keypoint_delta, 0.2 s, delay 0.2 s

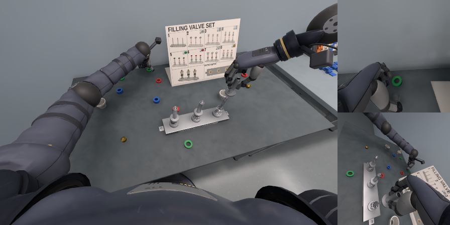R 238 293 313, -1 100 0, -92 -1 40, 9, tips 15 34 124, 23 58 125, 6 58 124, -10 43 56, -22 42 51. L -125 465 657, 25 95 19, 63 -1 -78, 29, tips 16 -16 107, 16 -77 107, 6 -44 75, -10 -40 66, -22 -39 60. Base. Camera 504, 0 83 55, 100 0 0

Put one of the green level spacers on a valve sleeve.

R500500500492499503509499496t501510496i499492497m501496498r500500500l501499501 L493509519501499517491498509t500500500i500500500m500500500r500500500l501500501 B500500500
